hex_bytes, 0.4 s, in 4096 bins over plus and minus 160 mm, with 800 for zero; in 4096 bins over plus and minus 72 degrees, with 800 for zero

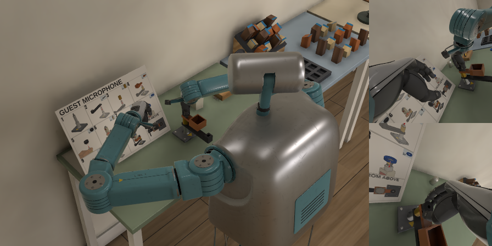R 3 1259 1426, 0 100 1, -1 -1 100, 21, tips 13 28 124, 25 65 125, 5 64 125. L -136 1156 1269, 26 89 37, 11 36 -93, 37, tips 15 -20 125, 24 -73 125, 6 -73 125. Base. Camera 1379, 0 68 73, 100 0 0

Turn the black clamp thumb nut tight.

7F380F7F57FF8019A2EF18008008008008008008008008008008008008008008009E1800800800800800800800800800800800800
